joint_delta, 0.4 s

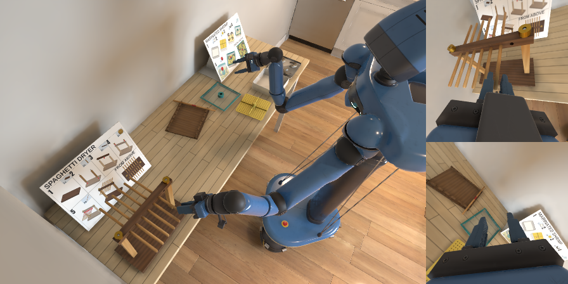R joints 6 34 131 0 -110 126, 611 -269 318, 81 -8 -57, 40 -63 66, 44. L joints 39 42 100 27 -92 -58, 643 546 278, 81 8 -58, -28 -82 -50, 19. Torso joints 615. Base. Camera 468 904 1234, 12 -58 -81, -97 -25 4

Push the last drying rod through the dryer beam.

R500500499500501500500 L446481568499450599500 B500500500
